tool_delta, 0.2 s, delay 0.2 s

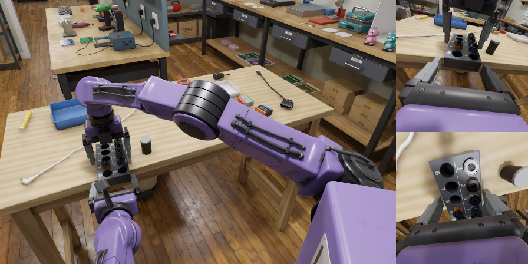R -258 536 622, 0 100 0, 95 0 31, 94. L -226 555 526, -30 21 93, 95 0 31, 94. Camera 575, 0 58 81, 100 0 0

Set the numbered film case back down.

R499500517500500500500 L533500427500500500500
